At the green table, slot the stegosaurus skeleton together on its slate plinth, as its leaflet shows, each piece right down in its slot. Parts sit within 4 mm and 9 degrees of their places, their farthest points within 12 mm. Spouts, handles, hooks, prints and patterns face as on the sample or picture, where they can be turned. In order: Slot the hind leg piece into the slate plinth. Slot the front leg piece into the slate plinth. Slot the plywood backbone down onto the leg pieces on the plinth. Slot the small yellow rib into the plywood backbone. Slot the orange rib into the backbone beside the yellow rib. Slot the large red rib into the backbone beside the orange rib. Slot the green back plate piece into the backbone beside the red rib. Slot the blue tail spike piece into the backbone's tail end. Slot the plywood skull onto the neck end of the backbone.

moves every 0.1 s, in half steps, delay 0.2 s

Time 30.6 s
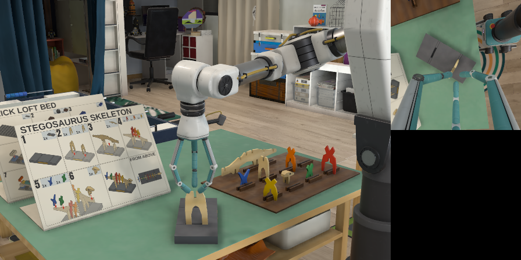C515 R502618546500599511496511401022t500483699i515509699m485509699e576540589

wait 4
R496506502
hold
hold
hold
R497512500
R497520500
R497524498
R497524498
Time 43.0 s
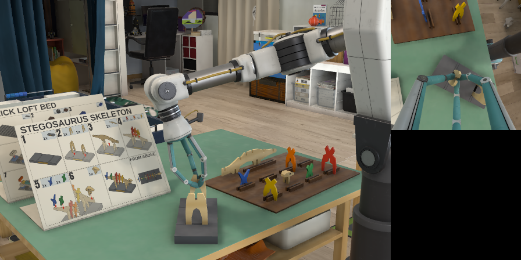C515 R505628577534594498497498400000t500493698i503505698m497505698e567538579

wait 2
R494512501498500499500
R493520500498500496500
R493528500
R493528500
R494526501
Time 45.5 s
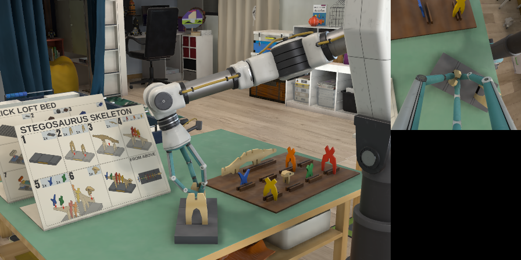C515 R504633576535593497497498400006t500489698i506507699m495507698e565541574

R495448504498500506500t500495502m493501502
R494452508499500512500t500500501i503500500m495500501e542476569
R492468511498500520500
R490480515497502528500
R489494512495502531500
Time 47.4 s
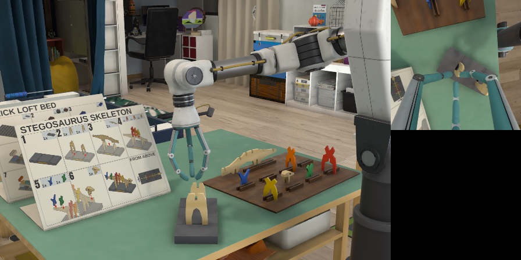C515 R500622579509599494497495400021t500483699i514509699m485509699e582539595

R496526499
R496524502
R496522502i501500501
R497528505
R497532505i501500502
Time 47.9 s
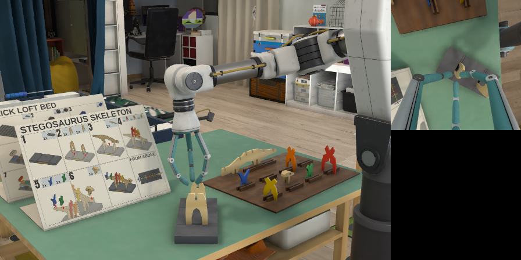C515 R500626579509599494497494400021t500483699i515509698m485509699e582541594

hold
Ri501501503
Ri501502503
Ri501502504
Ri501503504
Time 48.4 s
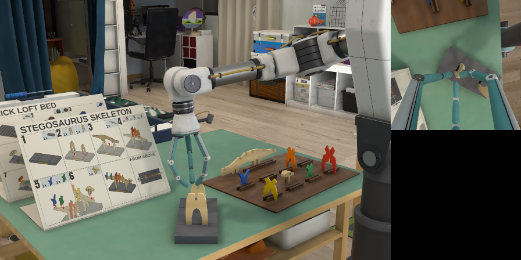C515 R500627579510599494498494400021t500483699i515507698m485509699e581541593

hold
Ri501503504
Ri501504504
hold
R499524502
Ri502504504
hold
R499514502
R497498500500500500500
R496478502i502504503
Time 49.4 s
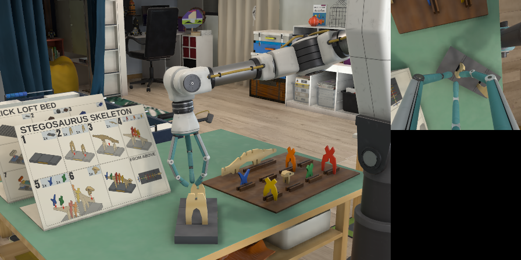C515 R500627579510599494497494400021t500483699i515508699m485509699e581541593

R496460502
R497446510500498500500i501501500
R506442522500496497500i499498498e516460533
R521450547501490491500i499497497
R535462574502484487500
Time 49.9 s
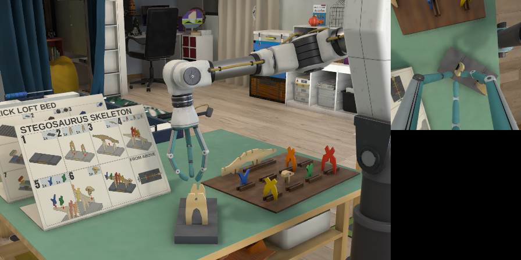C515 R500621580510599494498494400024t500483699i516512702m485509699e582539595

R549478597503476482500i500499499
R557490610503474482500
R561496615504472481500
R564502617505472479500
R565504615507472480500
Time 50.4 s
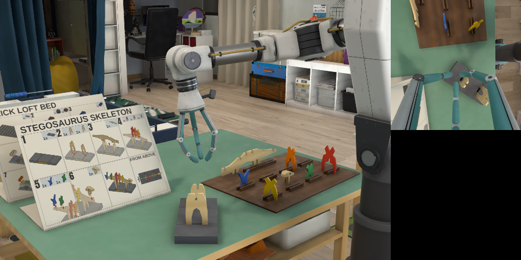C515 R508613595519598497509495401022t500483699i515509699m485509699e584532600

R564506617507472480500
R565508615508472481500e532480528
R565510615508472481500
R565512615510472483500
R565512615510472483500
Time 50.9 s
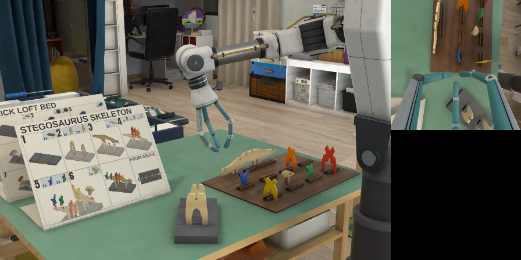C515 R525613622533594507531497405022t500483699i515509699m485509699e589527605

R565514615513472482500
R566516614513472482500
R567520612513472482500
R567526612513472485500e546500525
R563536601512474487500e544504521
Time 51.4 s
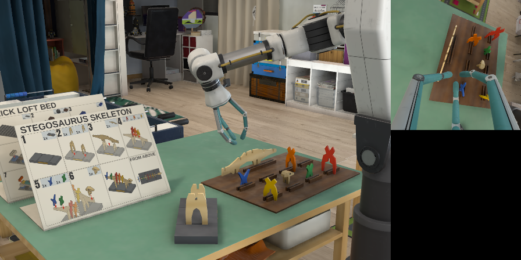C515 R540615647542588522549499413022t500483699i515509699m485509699e594527608

R556548587510480490500
R543556563507486493500
R528558540
R514548522
hold
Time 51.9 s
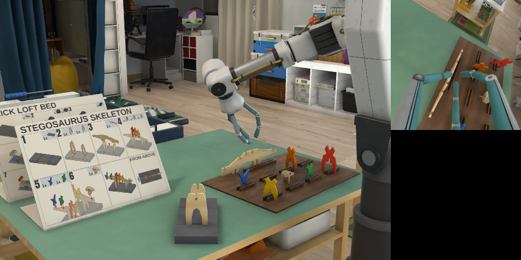C515 R553623667544583534561500421022t500483699i515509699m485509699e599531609

hold
R497506500
hold
hold
hold
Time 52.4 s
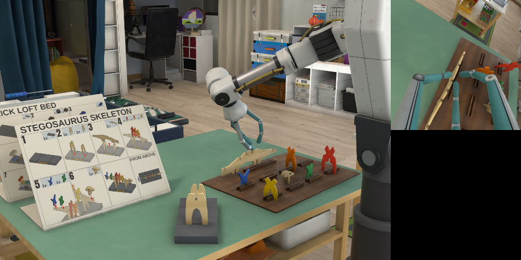C515 R554627668544583535562500422022t500483699i515509699m485509699e599533609

hold
R500518503t500497500i502501500m497502500
R505534503497500500500
R508546506i502501500m498501500
R507544507
R503530507
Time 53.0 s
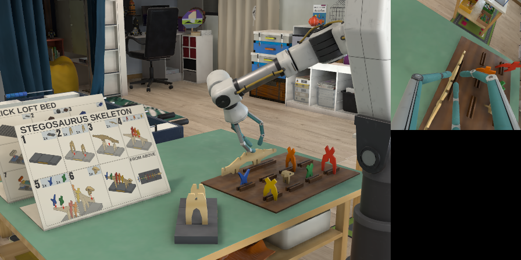C515 R555630669544583535562500422027t500480699i517510699m483510699e598534608

R500518503
hold
R499504502
hold
hold
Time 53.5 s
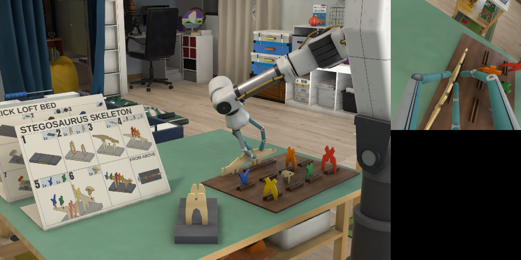C515 R556635669544583534562500422028t500480699i517510699m483510699e598537606

Rt500505500i496497500m504498500
hold
Rt500505500i496498500m504498500
Rt500505500i495498500m504498500
Rt500505500i496498500m504498500
Rt500505500i496497500m504498500
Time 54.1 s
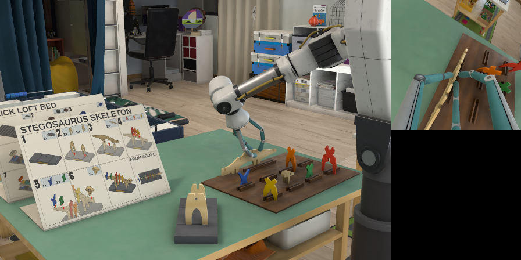C515 R556635669544583534562500422015t500487699i512507699m487508699e598537607

Rt500505500i496497500m504498500
Rt500499500i499499500m504497500
Rt500499500m504497500
Ri500500499m505496499
Rm505496500
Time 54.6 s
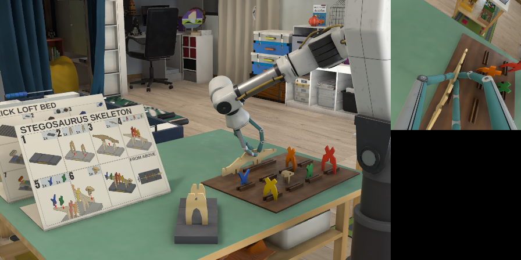C515 R556635669544583534562500422009t500488700i509506700m492506700e598537607

Rt500503499i498499499m501498499
Rt500516494i482489492m517489491
Rt500530486i466480481m533480479
Rt500538480i459475473m543474470
Ri461475474
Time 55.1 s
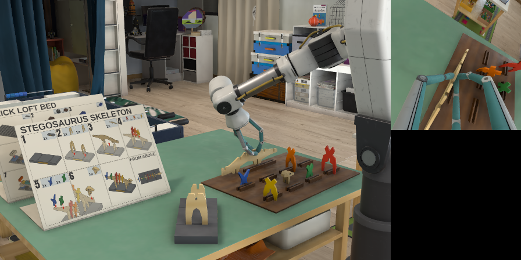C515 R556635669544583534562500422002t500490699i505504698m496504699e598537607

Rt500534483i460475473m541473471
hold
Rt500534483
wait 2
R497484500
R496464499
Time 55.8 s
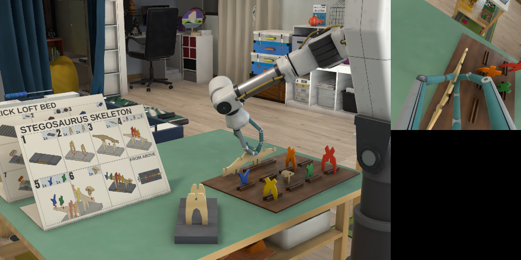C515 R556635669544583534562500422000t500492698i504505697m497505698e598537607

R490440490500508500500
R483434476500516500500
R473436456500528500500e485466507
R465448438498538499500e470472493
R458456428498544499500
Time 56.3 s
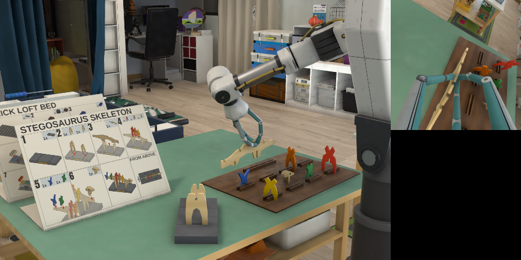C515 R555625667545583532558500418000t500492698i504505697m497505698e600533609

R456464424498546499500
R457470423500548497500
R459474424501548498500
R459478424501548498500
R460478425500546500500
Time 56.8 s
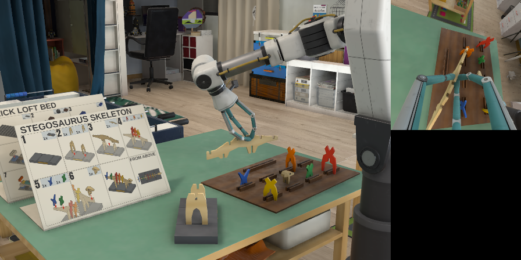C515 R548616651553583516530500405000t500492698i504505697m497505698e590529605

R460480425498546499500
R459480427498548499500
R457482425498548499500
R457482425498548499500
R460482425500546500500e493484500
